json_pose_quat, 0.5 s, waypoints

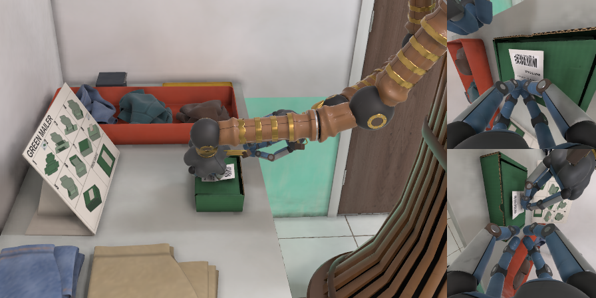R 533 -69 128, 89 3 -46, 35 -68 64, 17, tips 0 -19 179, 18 0 179, 0 18 179, -18 1 179. L 661 -17 81, -2 -62 -79, -69 58 -44, 1, tips 0 9 179, 8 -2 180, 0 -12 181, -7 -2 179. Base. Camera 661 1298 976, -3 -85 -53, -100 2 2
{"right": {"position": [0.533, -0.069, 0.128], "rotation": [0.194, 0.780, 0.347, 0.483], "gripper": 0.017, "thumb": [0.000, -0.019, 0.179], "index": [0.018, 0.000, 0.179], "middle": [0.000, 0.018, 0.179], "ring": [-0.018, 0.001, 0.179]}, "left": {"position": [0.661, -0.017, 0.081], "rotation": [0.130, 0.347, -0.879, 0.300], "gripper": 0.001, "thumb": [0.000, 0.009, 0.179], "index": [0.008, -0.002, 0.180], "middle": [0.000, -0.012, 0.181], "ring": [-0.007, -0.002, 0.179]}, "base": [0.000, 0.000, 0.000]}

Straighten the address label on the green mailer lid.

{"right": {"position": [0.520, -0.185, 0.186], "rotation": [0.134, 0.811, 0.414, 0.392], "thumb": [0.000, -0.018, 0.180], "ring": [-0.019, 0.000, 0.179]}, "left": {"position": [0.661, -0.018, 0.074], "rotation": [0.129, 0.348, -0.879, 0.298], "gripper": 0.000, "thumb": [0.000, -0.020, 0.157], "index": [-0.034, 0.000, 0.144], "middle": [0.000, 0.032, 0.145], "ring": [0.034, 0.000, 0.144]}}
